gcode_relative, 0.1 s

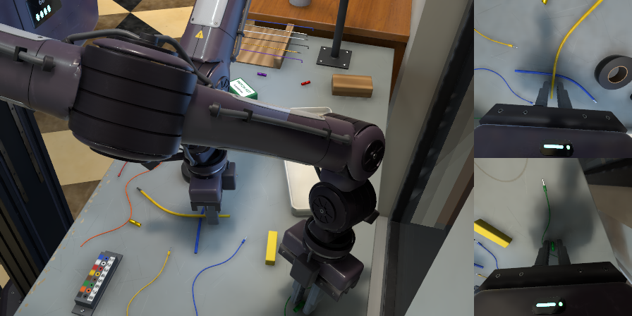R 548 -155 14, -10 -18 -98, 86 -51 0, 15. L 363 -35 18, 6 1 -100, -23 97 0, 16. Base. Camera 545 -538 699, -19 67 -71, 96 27 0

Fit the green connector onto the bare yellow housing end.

T1 G91 G1 X0.0 Y0.0 Z0.0 A0.0 B0.0 C0.0 S0.4
T2 G91 G1 X0.0 Y0.0 Z0.0 A0.0 B0.0 C0.0 S0.3
